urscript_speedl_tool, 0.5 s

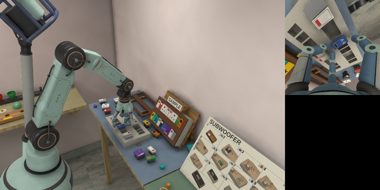R -120 864 1151, -4 100 0, -80 -4 59, 48, tips 0 -17 146, 54 31 147, -15 9 146. Base. Camera 1735, -1 51 86, 100 2 0

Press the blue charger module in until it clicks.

speedl(in_tool([0.041, 0.032, -0.014, 0.04, -0.07, 1.71]), a=5)
rq_move(169)
set_thumb([0.000, 0.000, 0.000])
set_index([0.000, 0.000, 0.000])
set_middle([0.000, 0.000, 0.000])
set_base([0.000, 0.000, 0.000])
